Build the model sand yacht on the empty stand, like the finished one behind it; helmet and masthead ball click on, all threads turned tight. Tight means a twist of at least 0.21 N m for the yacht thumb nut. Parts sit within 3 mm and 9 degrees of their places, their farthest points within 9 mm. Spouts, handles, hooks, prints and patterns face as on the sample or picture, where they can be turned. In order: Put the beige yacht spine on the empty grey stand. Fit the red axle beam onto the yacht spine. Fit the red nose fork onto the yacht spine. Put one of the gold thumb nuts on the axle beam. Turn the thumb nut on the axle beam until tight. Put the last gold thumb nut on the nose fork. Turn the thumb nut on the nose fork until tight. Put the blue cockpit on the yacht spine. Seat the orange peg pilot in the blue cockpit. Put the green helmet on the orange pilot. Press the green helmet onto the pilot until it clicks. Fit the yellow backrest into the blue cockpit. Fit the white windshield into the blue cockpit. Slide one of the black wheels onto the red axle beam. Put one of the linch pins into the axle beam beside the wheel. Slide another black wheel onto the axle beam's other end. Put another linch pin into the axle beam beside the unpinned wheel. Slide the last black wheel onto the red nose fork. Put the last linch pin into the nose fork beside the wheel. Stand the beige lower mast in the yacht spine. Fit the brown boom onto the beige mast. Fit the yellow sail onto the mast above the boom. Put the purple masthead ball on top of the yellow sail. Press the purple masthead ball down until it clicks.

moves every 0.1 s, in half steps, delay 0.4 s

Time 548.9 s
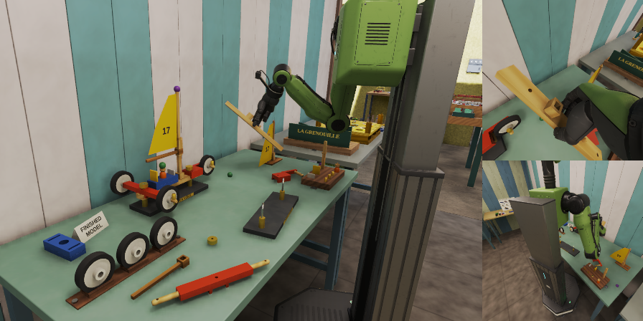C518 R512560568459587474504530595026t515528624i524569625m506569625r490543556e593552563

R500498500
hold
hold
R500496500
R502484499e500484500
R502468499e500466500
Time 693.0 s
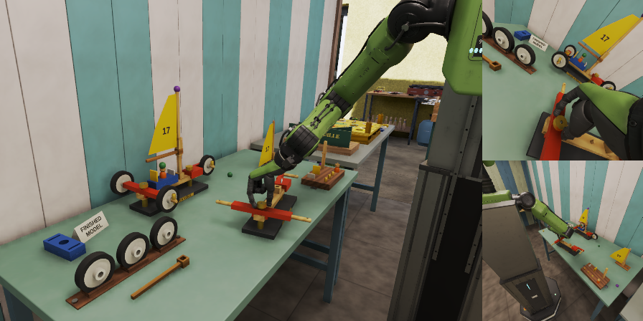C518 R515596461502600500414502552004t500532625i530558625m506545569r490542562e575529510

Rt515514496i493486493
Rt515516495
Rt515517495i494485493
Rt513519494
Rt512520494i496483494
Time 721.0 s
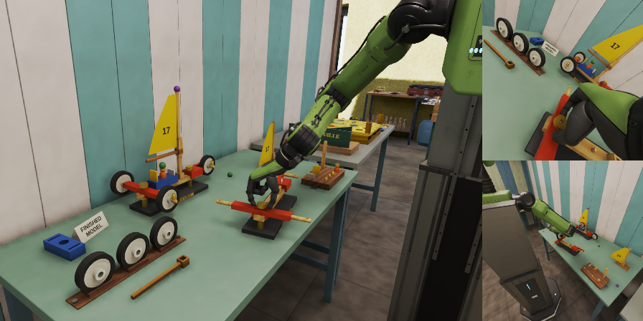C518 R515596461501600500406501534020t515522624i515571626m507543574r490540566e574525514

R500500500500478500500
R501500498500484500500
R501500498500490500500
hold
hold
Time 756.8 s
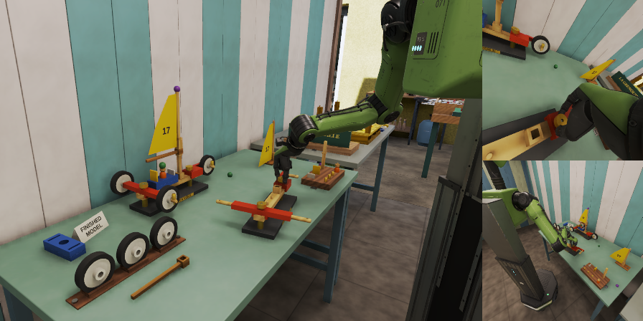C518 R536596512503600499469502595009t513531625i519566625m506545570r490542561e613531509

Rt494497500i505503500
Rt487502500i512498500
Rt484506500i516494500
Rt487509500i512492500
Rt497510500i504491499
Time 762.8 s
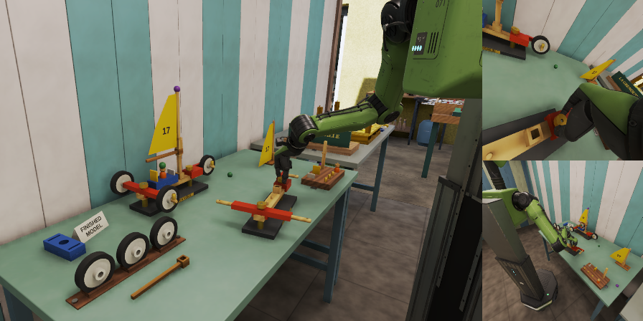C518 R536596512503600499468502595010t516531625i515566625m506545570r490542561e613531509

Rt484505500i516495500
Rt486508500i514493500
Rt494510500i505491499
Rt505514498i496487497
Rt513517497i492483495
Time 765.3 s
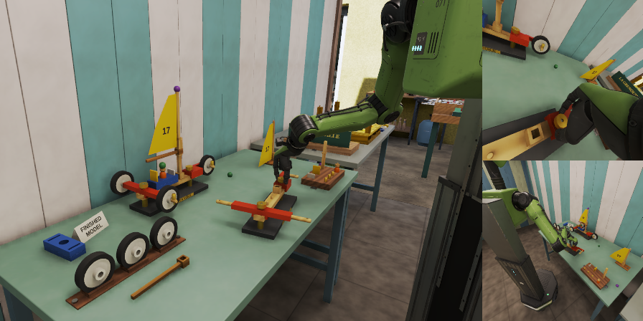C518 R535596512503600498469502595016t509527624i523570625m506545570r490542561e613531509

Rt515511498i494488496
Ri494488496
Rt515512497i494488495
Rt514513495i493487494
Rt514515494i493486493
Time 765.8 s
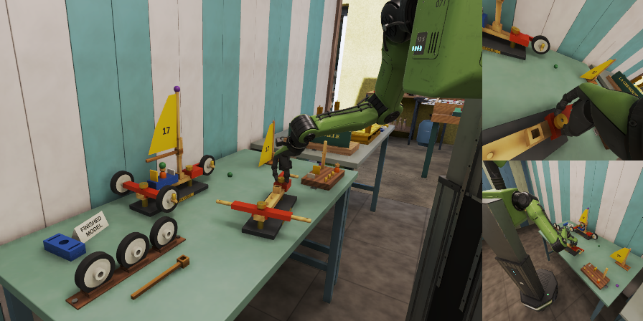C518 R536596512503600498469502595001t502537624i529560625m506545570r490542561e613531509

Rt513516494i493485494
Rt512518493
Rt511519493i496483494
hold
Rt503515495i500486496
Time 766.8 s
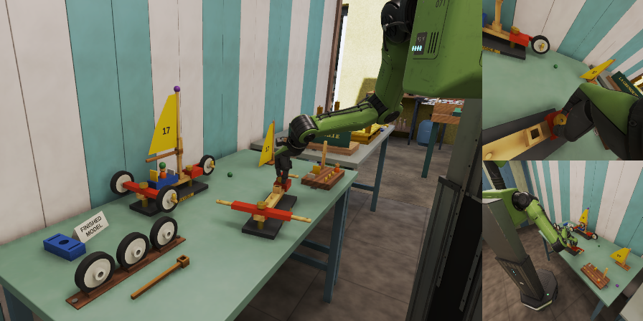C518 R536596512503600499469502595010t518531625i515566625m506545570r490542561e613531509

Ri501501500
Rt501500500
Rt499499500i500499500m500500502r500499501
Rt498498501i500498501m500499504r500498504
Rm500500502
Rt499503500i500496500m500499503r500499503
Rt500505500i500494500
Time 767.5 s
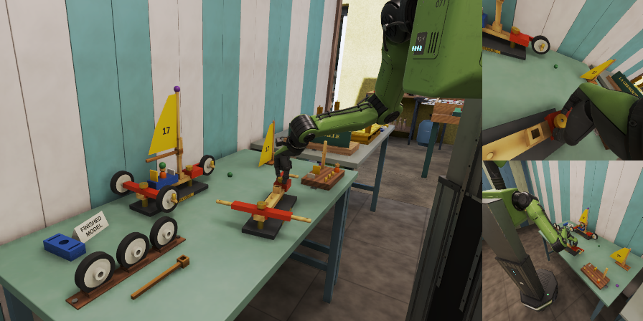C518 R535596512503600498469502595018t517526624i515572625m506545570r490542561e613531509

Rt500505500i500494500r500500501
Rt500504500i500499500
Rt500504500
Rt500501500i500495499
Rt500507498i501487497m500500498r500500499
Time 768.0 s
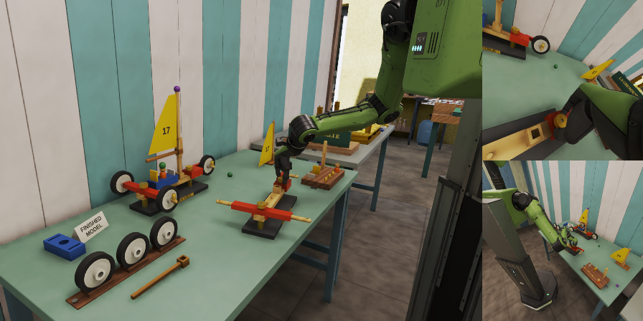C518 R535596512503600498469502595013t515528624i515568626m506544574r490540566e613531509

Rt501513496i502481495m500500497r500500497
Rt501516495i503479494m500500497
Rm500500497r500500497
Ri503481494m500500497r500500497
Rm500500497
Rm500500497r500500497
hold
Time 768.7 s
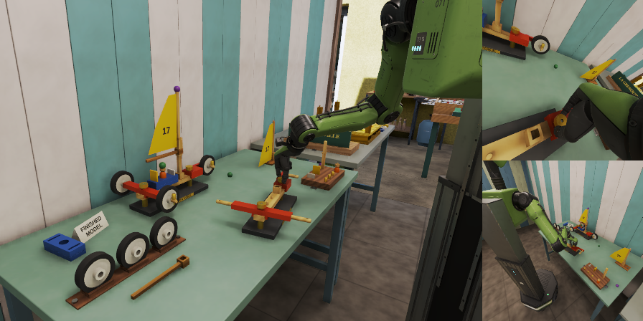C518 R535596512503600498469502595010t515530624i515566626m506544572r490540564e613531509

Rm500500497r500501497
hold
Rm500500497r500501498
hold
hold
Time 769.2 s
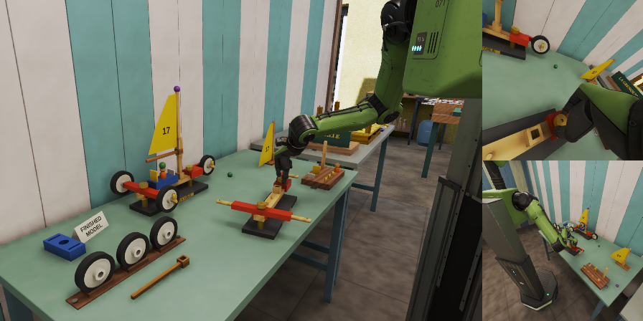C518 R535596512503600499469502595010t516530624i515566626m507544567r490540559e613531509

Rm500501499r500501499
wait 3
Rt501512497i502488497m500500501r500500501
Rt500498500i500502500m500500502r500499502
Rt499495500i501505500m500500503r500499503
Rt494496500i505503500
Rt488500500i511499500m500500502r500500502
Rt485505500i514495500m500500502
Rt489508500i511493500r500500502
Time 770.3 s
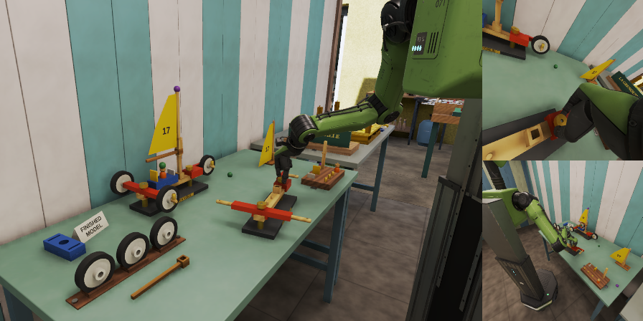C518 R535596512503600499469502595011t516530624i515567626m507545564r490542557e613531509

Rt498510500i503491499m500500502
Rt508514499i496486497
Rt513517497i492483495
Rt515511498i493486495r500500501
Rm500500501
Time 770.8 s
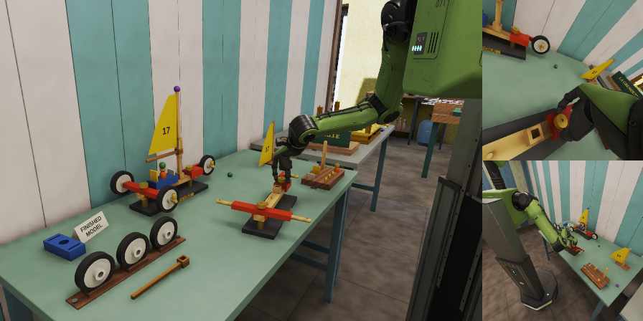C518 R536596512503600498469502595012t502529625i528567626m507545567r490541560e613531509

Rt514511497i493486495
Rt514513496i493486494
Rt514514495i493485494
Rt514516494
Ri495483494
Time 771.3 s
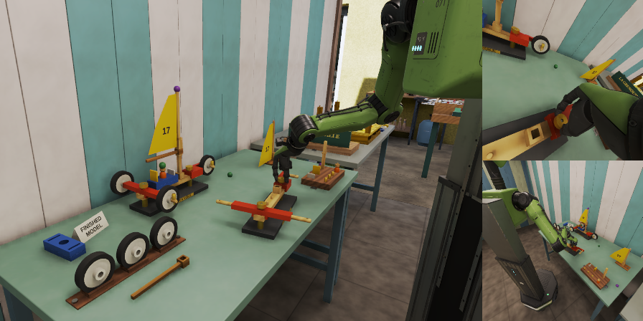C518 R536596512503600499469502595003t504535625i528561626m507545569r490541562e613531509

Rt512519494
Rt510519493i497481494
Rt503500499i497500499
Rt501497499i498503499
Rt500496500i500504500
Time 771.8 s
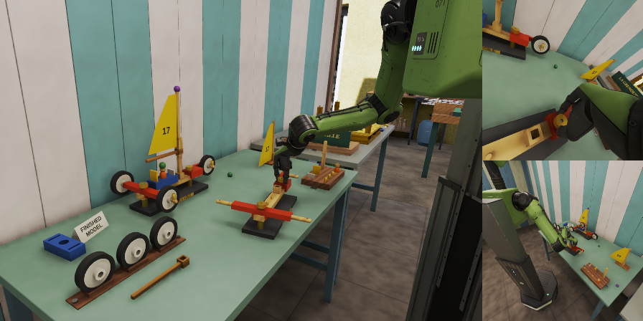C518 R536596512503600499468502595009t511531625i521565626m507545570r490541562e613531509

Rt496497500i503502500
Rt490500500i509500500
Rt486504500i514496500
Rt486507500i513493500
Rt494509500i507492500
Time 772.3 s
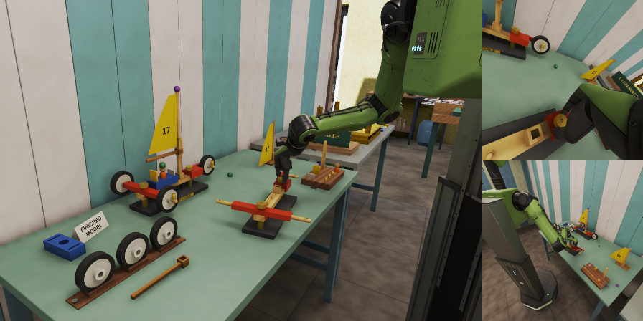C518 R535596512503600499468502595014t516528624i515569626m507545570r490541562e613531509

Rt504513499i498488498
Rt512517497i492483495
Rt513517497i491482494
Rt515511498i493486495
hold
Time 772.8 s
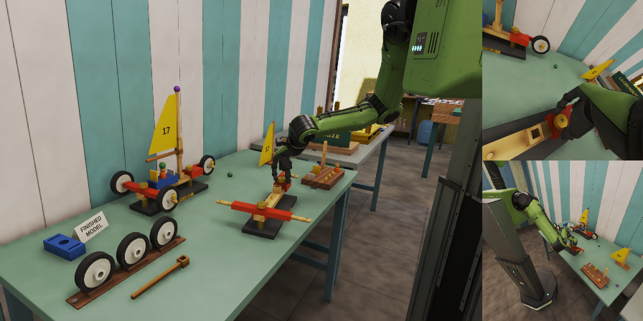C518 R535596512503600498469502595008t499532625i531564626m507545570r490541562e613531509

Rt515513496i493486494
Rt515514496i493485494
Rt515515495i493484494
Rt514517494i495483494
Rt513518493i496482493
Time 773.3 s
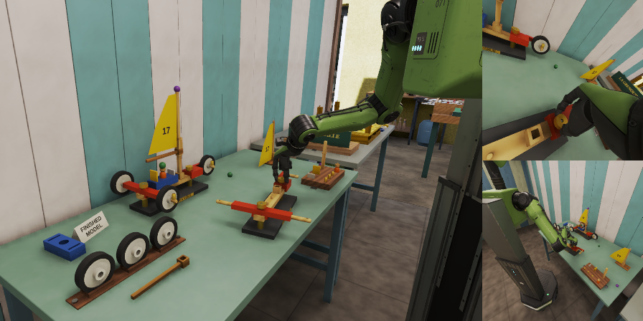C518 R535596512503600499469502595004t504535625i528562626m507545570r490541562e613531509

Rt511520493i497481494
hold
Rt500498499i498502499
Rt498495499i499504499
Rt496496500i501504500
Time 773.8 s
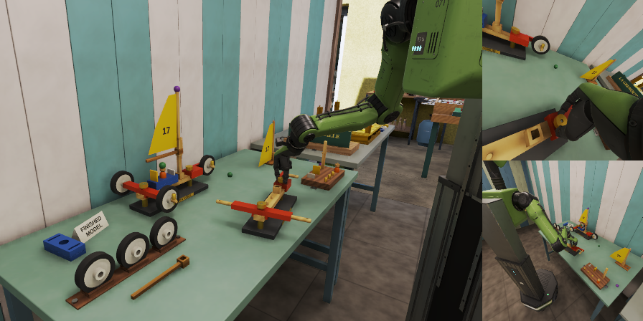C518 R535596512503600499468502595011t513530625i519566626m507545570r490541562e613531509

Rt491498500i506501500
Rt487503500i512497500
Rt485507500i514494500
Rt490508500i509493500
Rt500511500i502490499
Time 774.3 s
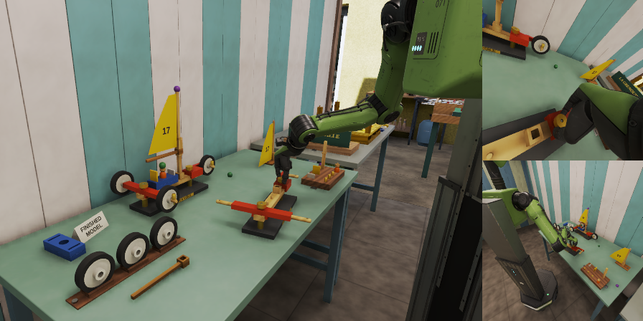C518 R535596512503600499469502595016t516527624i515570625m507545570r490541562e613531509

Rt509515498i494485496
Rt513517497i492483495
Rt515511498i493487496
hold
Rt515512497i494487495
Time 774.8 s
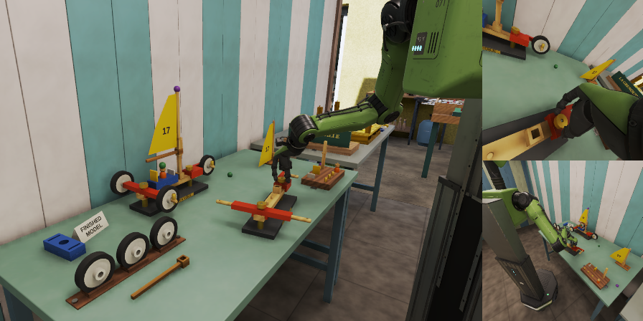C518 R535596512503600498469502595004t500534625i530562626m507545570r490541562e613531509

Rt514513496i494486494
Rt513515495i493485494
Rt513516494
Rt512518493i495483493
Ri497482494
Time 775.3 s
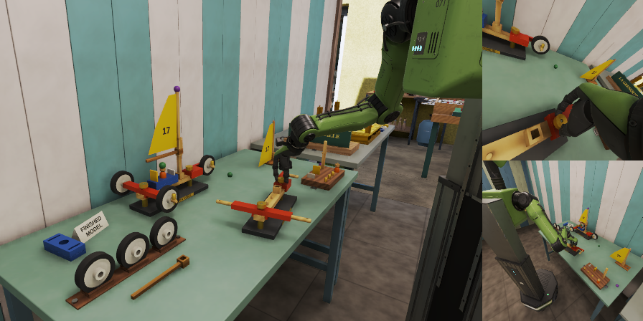C518 R536596512502600499469502595005t505534625i526562626m507545570r490541562e613531509

hold
Rt501499499i498501500
Rt499496499i499504500
Rt498495500i500504500
Rt495497500i505502500
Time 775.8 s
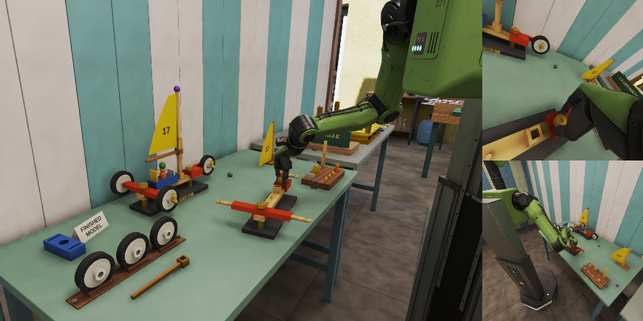C518 R536596512503600499468502595010t515531625i517566626m507545570r490541562e613531509

Rt489501500i510499500
Rt486505500i514495500
Rt487507500i512493500
Rt496509500i505492499
Rt506514499i497487497
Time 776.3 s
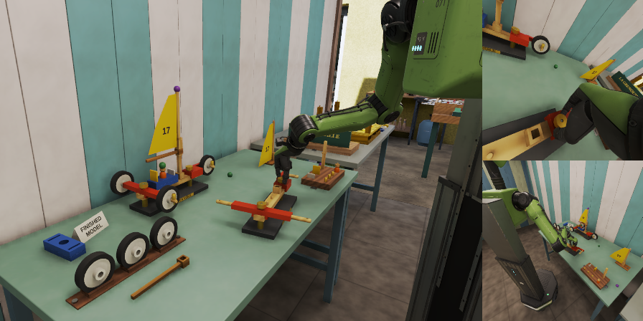C518 R535596512503600499469502595016t514526625i516570626m507545570r490541562e613531509

Rt513517497i492483495
Rt515511498i493486495
Rt514511498i493487495
hold
Rt514513496i493486494
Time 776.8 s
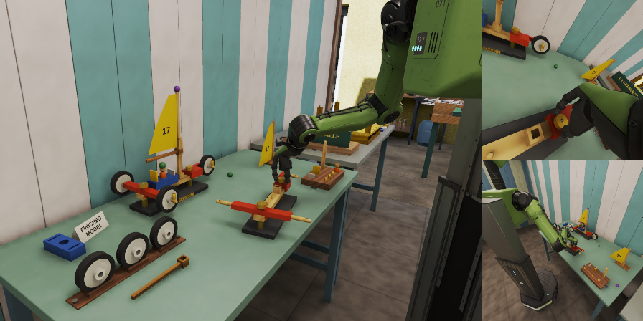C518 R535596512503600498469502595002t501536625i530561626m507545570r490541562e613531509

Rt514514495i493485494
Rt514515494i493484494
Rt513517494i494483494
Rt512518494
Rt511520493i498482494
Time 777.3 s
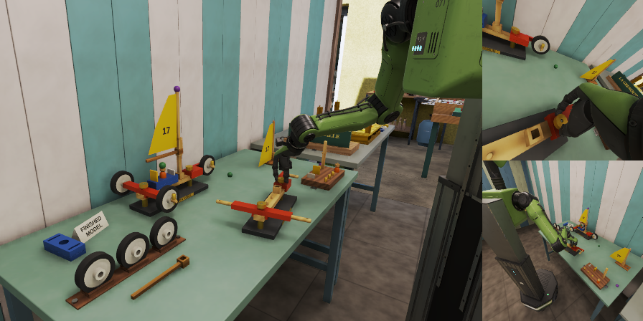C518 R535596512503600498469502595005t505534625i527563626m507545570r490541562e613531509

Rt503500499i496500499
Rt501497499i497502499
Rt500496499i499504499
Rt498497500i503503500
Rt492499500i508500500
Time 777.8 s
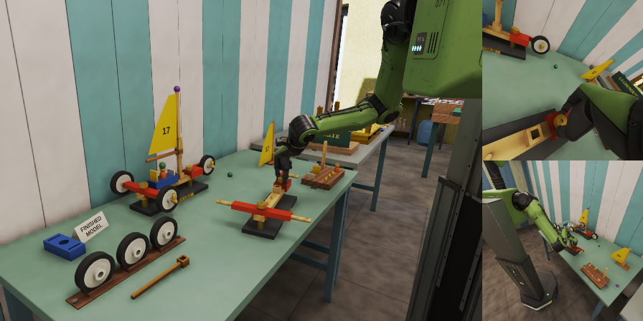C518 R536596512503600499468502595010t514530625i517566626m507545570r490541562e613531509

Rt487504500i513496500
Rt485507500i513493500
Rt492508500i508492500
Rt502512500i500489499
Rt511516498i493485496
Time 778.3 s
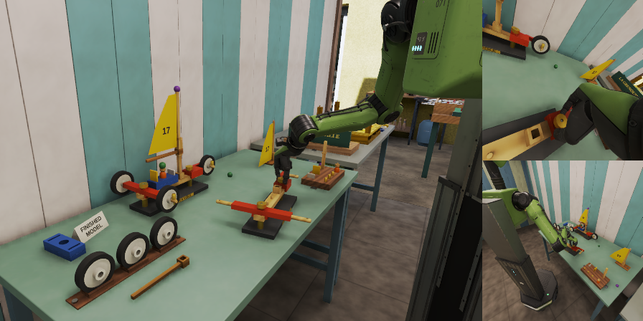C518 R536596512503600499469502595017t513526624i518570626m507545570r490541562e613531509

Rt513517497i491483494
Rt515511498i493486495
Ri494486495
Rt515512497i494486495
Rt514514496i493485494
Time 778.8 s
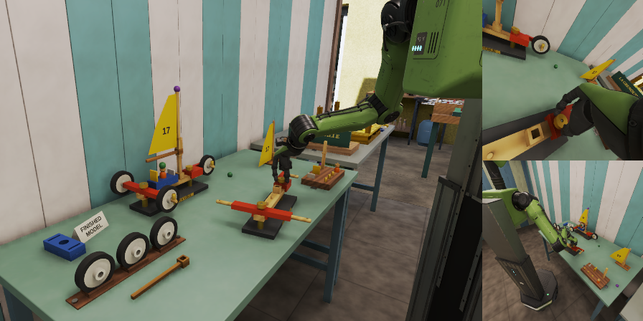C518 R535596512503600498469502595002t502536625i530561626m507545570r490541562e613531509

Rt515515495i493484494
Rt514516494i493483494
hold
Rt512519493
Ri499481494
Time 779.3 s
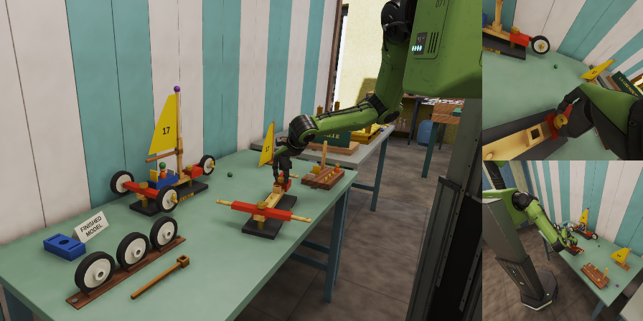C518 R535596512502600498469502595006t505533625i526563626m507545570r490541562e613531509

Rt502499499i497501499
Rt500496499i498504499
Rt497496499i501504499
Rt493498500i506501500
Rt488502500i511498500
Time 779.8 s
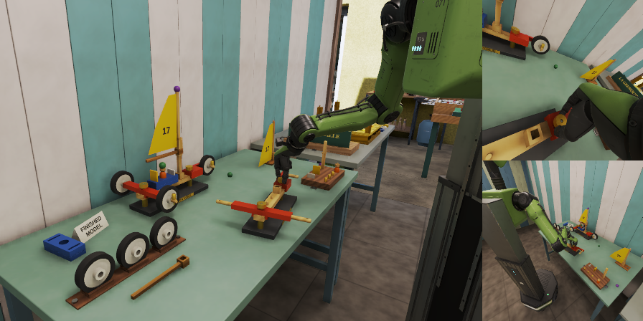C518 R535596512503600499468502595011t514530625i517566626m507545570r490541562e613531509

Rt485506500i514494500
Rt489508500i511493500
Rt498510500i504491499
Rt508514499i496486497
Rt513517497i492483495
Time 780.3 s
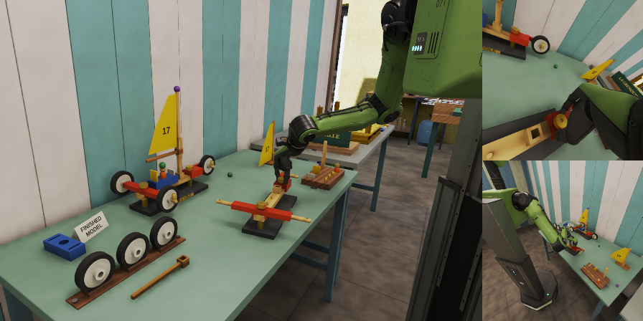C518 R536596512503600499469502595016t509526624i521570626m507545570r490541562e613531509

Rt515511499i492487496
Rt515511498
hold
Rt513514495i494486494
Rt513515495i494485494
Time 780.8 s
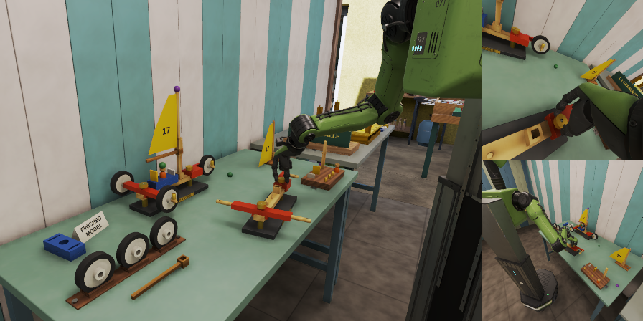C518 R536596512503600498469502595001t502536624i529560625m507545570r490541562e613531509

Rt513516494i494484494
Rt511518494i495483494
Rt510519493i496482494
hold
Rt501499499i498501500
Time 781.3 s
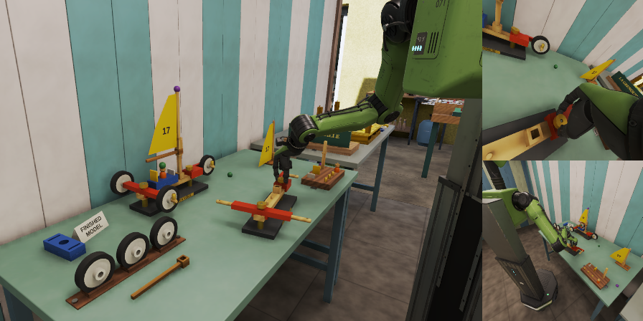C518 R536596512502600499468502595008t509532625i524564626m507545570r490541562e613531509

Rt499496499i500503499
Rt498495500i500505500
Rt495497500i503503500
Rt490500500i509500500
Rt486504500i513495500
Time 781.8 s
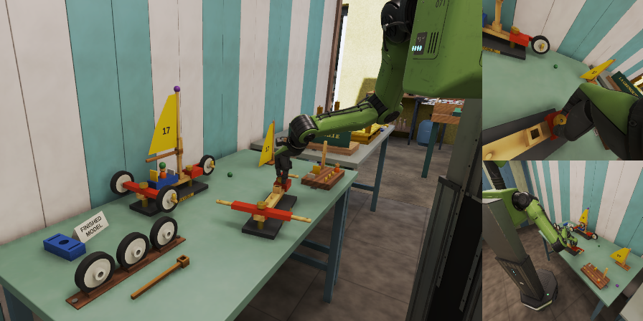C518 R536596512503600499468502595010t517531625i515566626m507545570r490541562e613531509

Rt486507500i513493500
Rt493509500i506492500
Rt504513499i498488498
Rt512517497i492484495
Rt513516497i492483494
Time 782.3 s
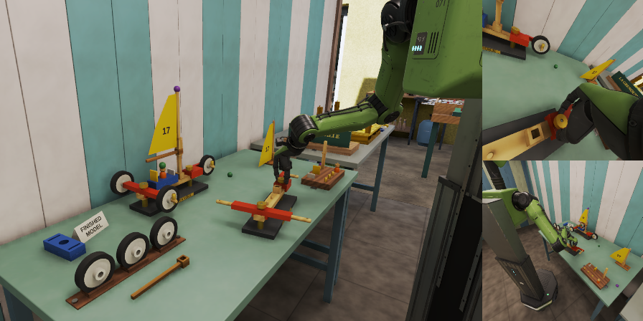C518 R536596512503600498469502595015t506527625i524569626m507545570r490541562e613531509

Rt515510498i494487495
Rt515511498i494487495
Rt515512497
Rt514514495i493485494
Rt514515495
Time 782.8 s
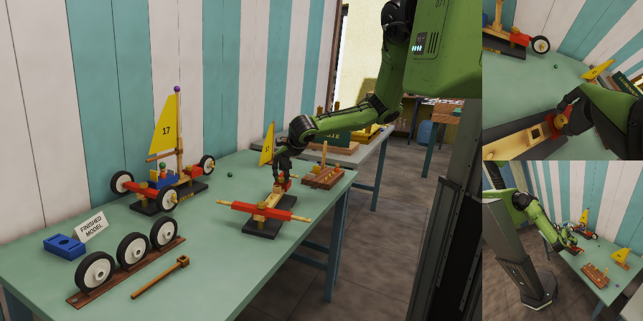C518 R535596512503600498469502595001t502537624i528561626m507545570r490541562e613531509

Rt513516494i494483494
Rt512518493
Rt511519493i497482494
hold
Rt502498499i497502499
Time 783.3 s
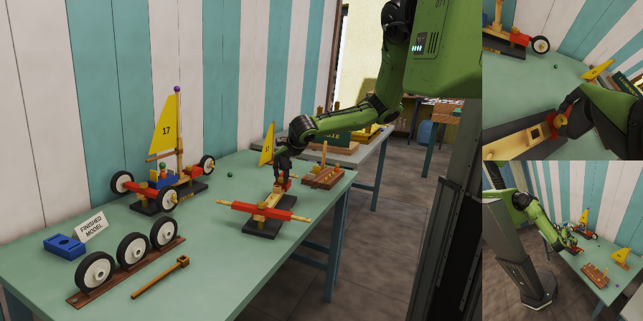C518 R535596512503600499468502595008t508532625i523565626m507545570r490541562e613531509

Rt500496499i498505499
Rt498496500i501504500
Rt493498500i507501500
Rt487502500i512497500
Rt485507500i514494500
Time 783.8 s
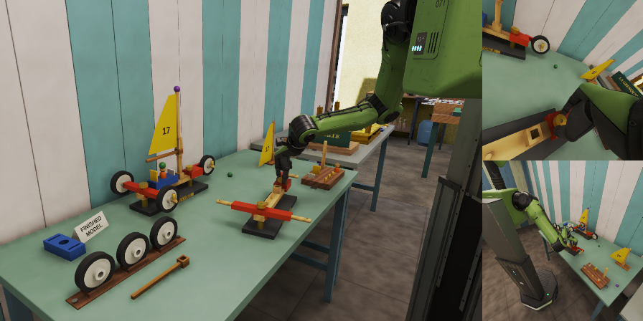C518 R536596512503600499468502595011t516530625i515567626m507545570r490541562e613531509

Rt490508500i509493500
Rt500511500i502490499
Rt509515498i494485496
Rt514517497i492482494
Rt515511498i493486495
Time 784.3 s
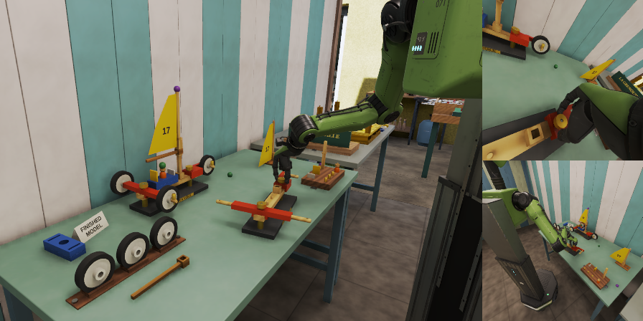C518 R536596512503600498469502595013t503528625i527567626m507545570r490541562e613531509

Ri493486495
Rt515512497
Rt514513496i493486494
Rt514515495i493485494
Rt514516494
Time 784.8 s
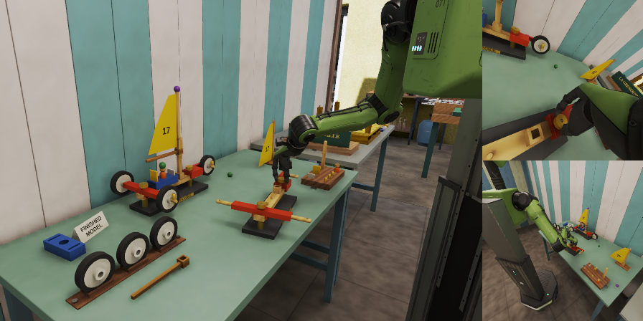C518 R536596512503600498469502595002t503536625i529561626m507545570r490541562e613531509

Rt514517494i495482494
Rt512519493
Ri498481494
Rt503500499i497500499
Rt501497499i498503499
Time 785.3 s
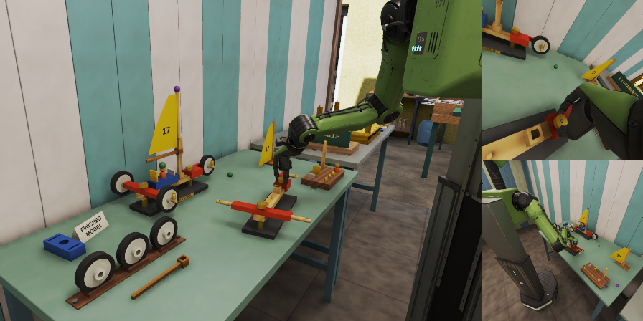C518 R535596512502600498468502595009t508531625i521565626m507545570r490541562e613531509

Rt500496500i499504500
Rt496498500i504502500
Rt490501500i510499500
Rt485505500i514495500
Rt486507500i512493500
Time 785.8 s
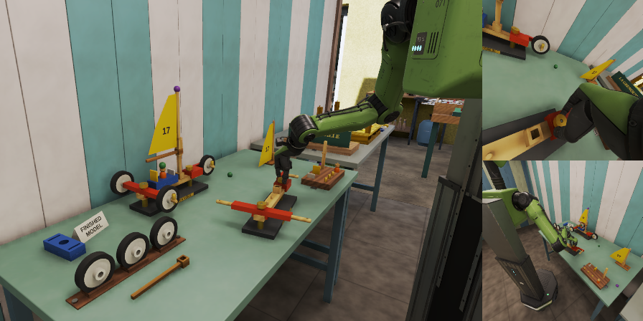C518 R536596512503600499468502595013t515528624i515568626m507545570r490541562e613531509

Rt495509500i505491499
Rt506514498i496487497
Rt513517497i492483495
Rt516511499i493486496
Rt515511498i493486495
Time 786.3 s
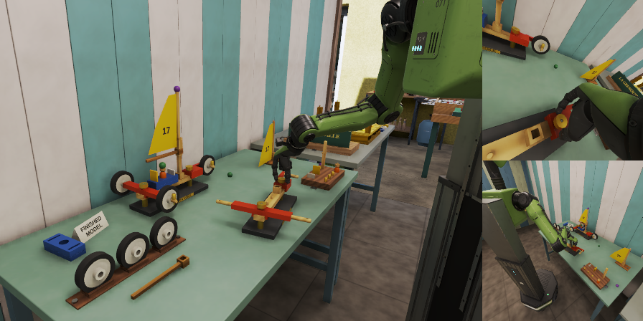C518 R536596512503600498469502595011t500530625i529566626m507545570r490541562e613531509

hold
Rt514513496i493485494
Rt514515495i493484494
Rt514516494
Rt514517494i495483494
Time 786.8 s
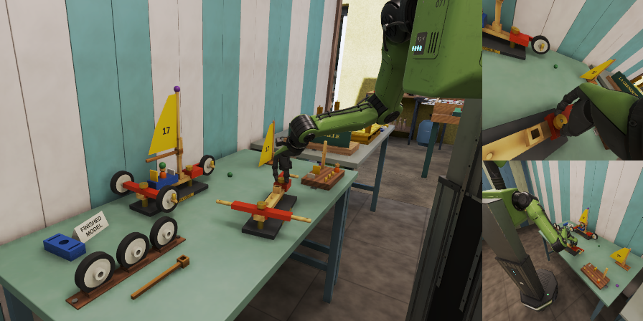C518 R536596512503600499469502595003t504535625i528562626m507545570r490541562e613531509

Rt513519493i496482493
hold
Rt504501499i497500499
Rt499498500i499502500
Rt498496500i500504500
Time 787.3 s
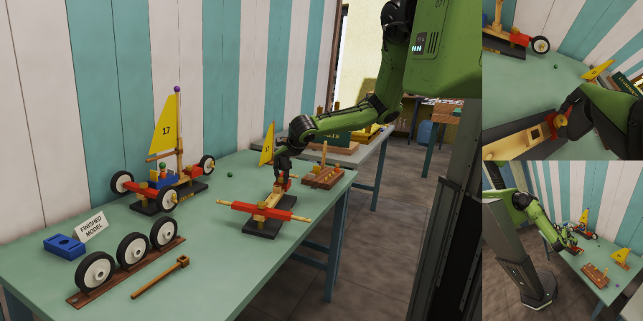C518 R535596512502600499468502595010t509531625i521565626m507545570r490541562e613531509

Rt496497500i502502500
Rt492499500i508500500
Rt487503500i513496500
Rt486507500i514494500
Rt492508499i508493499
